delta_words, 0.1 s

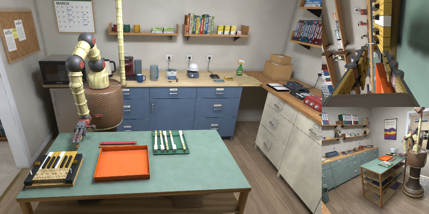R -516 781 1095, 10 12 -99, -4 99 12, 30. Base. Camera 853, 1 42 91, 100 -2 0

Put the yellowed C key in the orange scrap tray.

R left 1 down 19 near 5 tipnear 2 cw 1 tipright 1
